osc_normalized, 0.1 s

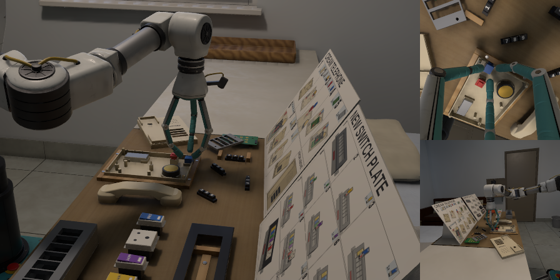R 612 -46 822, -2 0 -100, 0 -100 0, 26, tips 0 -19 199, 16 10 199, -17 10 200. Camera 809 -1050 1295, -13 91 -40, 99 15 2

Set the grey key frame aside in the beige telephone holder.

[0.000, 0.000, 0.004, 0.000, 0.000, 0.000, 0.71, 0.000, 0.000, 0.000, 0.000, 0.000, 0.000, 0.000, 0.000, 0.000]
